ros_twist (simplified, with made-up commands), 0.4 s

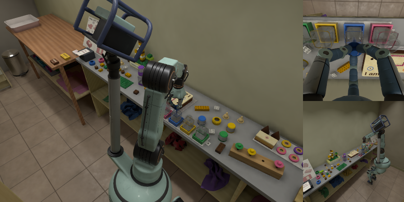R 306 152 147, 0 0 -100, 44 90 0, 13, tips 0 -12 146, 13 8 146, -14 8 146. Base. Camera -363 -451 1001, 46 58 -67, 76 -65 -5

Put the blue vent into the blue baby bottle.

twist: {linear: {x: 0.001, y: 0.001, z: -0.028}, angular: {x: 0.00, y: 0.00, z: 0.00}}
gripper: {position: 0.001}
thumb: {thumb_x: 0.000, thumb_y: 0.000, thumb_z: 0.000}
index: {index_x: 0.000, index_y: 0.000, index_z: 0.000}
middle: {middle_x: 0.000, middle_y: 0.000, middle_z: 0.000}
cmd_vel: {linear: {x: 0.000, y: 0.000}, angular: {z: 0.000}}
